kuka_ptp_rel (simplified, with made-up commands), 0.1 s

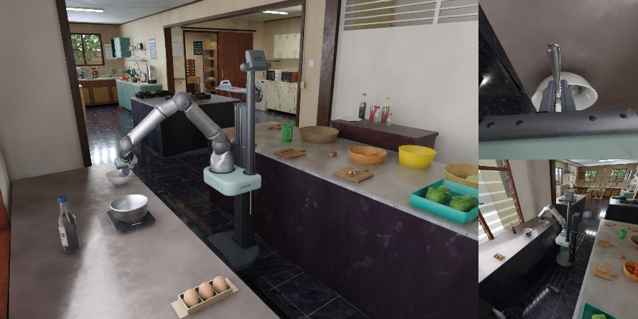R joints -9 36 -19 97 -22 46 -84, 586 -149 78, 3 -46 -89, 100 6 0, 7. Torso joints 436. Base. Camera 978 1564 712, -53 -78 -32, -82 57 0

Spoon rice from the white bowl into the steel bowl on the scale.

PTP_REL {A1 -2.78, A2 0.67, A3 -2.02, A4 0.75, A5 -2.77, A6 0.13, A7 3.21}
GRIP(0.4)
